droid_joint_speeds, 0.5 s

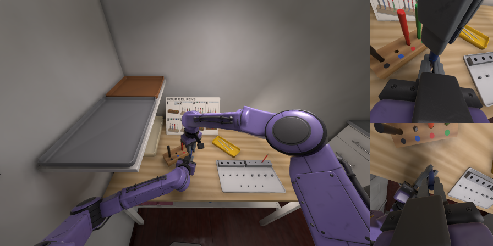R joints 118 -2 43 73 -23 -72 31, 545 3 950, 0 0 -100, 63 -78 0, 16. L joints 34 27 112 108 -32 75 -136, 545 3 870, 84 -21 -50, -24 -97 0, 11. Torso joints 768. Base. Camera 135 6 1492, 76 5 -65, 7 -100 0

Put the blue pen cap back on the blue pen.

[0.01, 0.00, 0.00, 0.01, 0.01, 0.00, 0.00, 1.00, 0.00, 0.00, 0.00, 0.00, 0.00, 0.00, 0.00, 1.00, 0.000, 0.000, 0.000, 0.000]
